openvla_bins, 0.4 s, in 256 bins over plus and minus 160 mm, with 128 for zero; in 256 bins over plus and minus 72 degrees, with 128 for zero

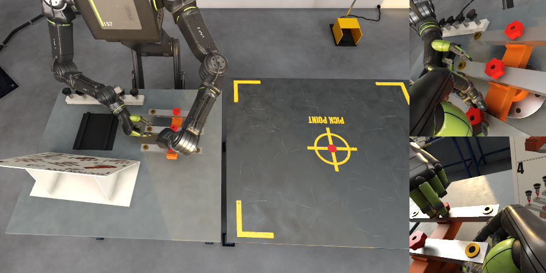R -234 -25 1011, 85 28 44, -7 89 -44, 14, tips 16 24 124, 15 63 125, 6 45 62, -10 43 56, -22 42 51. L -126 34 953, 1 45 89, 73 60 -32, 16, tips 15 -32 123, 23 -57 123, 5 -69 125, -10 -43 56, -22 -42 51. Base. Camera 965, -3 -45 -89

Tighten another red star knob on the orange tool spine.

128 128 128 128 128 128 1 128 128 128 128 128 128 128 128 128 128 128 128 128 128 128 128 128 129 128 126 124 68 129 151 136 128 123 129 128 112 133 128 128 128 128 128 128 128 128 128
